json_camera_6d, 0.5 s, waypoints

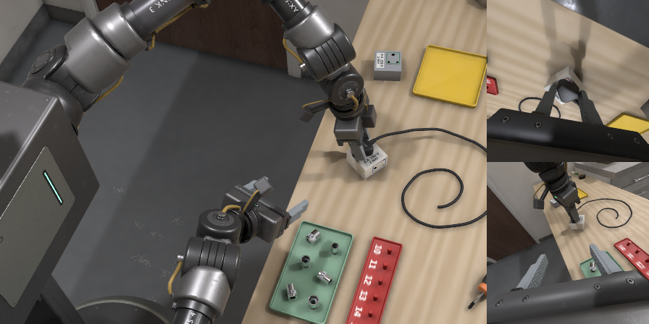R 71 61 1396, 55 -30 78, 80 45 -39, 80. L 243 -35 1545, 32 56 76, 22 -83 52, 42. Camera 1345, -9 -55 -83
{"right": {"position": [0.071, 0.061, 1.396], "rotation": [0.237, -0.839, -0.490, 0.801, 0.454, -0.390], "gripper": 0.080}, "left": {"position": [0.243, -0.035, 1.545], "rotation": [-0.919, -0.003, 0.394, 0.225, -0.826, 0.518], "gripper": 0.042}}

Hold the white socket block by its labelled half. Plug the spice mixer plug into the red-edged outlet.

{"right": {"position": [0.072, 0.061, 1.396], "rotation": [0.237, -0.839, -0.490, 0.801, 0.454, -0.390], "gripper": 0.080}, "left": {"position": [0.276, -0.055, 1.558], "rotation": [-0.920, 0.356, 0.161, -0.215, -0.806, 0.552], "gripper": 0.032}}
